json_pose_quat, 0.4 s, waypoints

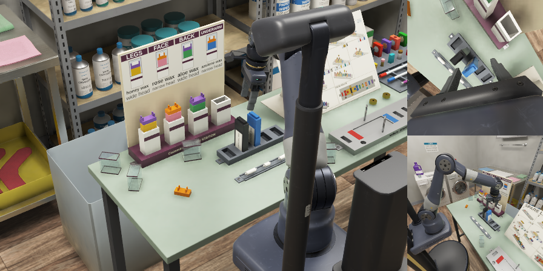R 531 -172 174, 7 16 -98, 91 -40 0, 71. Base. Camera -764 875 1245, 67 -45 -59, -57 -82 -2
{"arm": {"position": [0.531, -0.172, 0.174], "rotation": [0.047, -0.834, -0.544, -0.075], "gripper": 0.071}, "base": [0.000, 0.000, 0.000]}

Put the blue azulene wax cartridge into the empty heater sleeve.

{"arm": {"position": [0.507, -0.177, 0.172], "rotation": [0.057, -0.745, -0.661, -0.068]}}
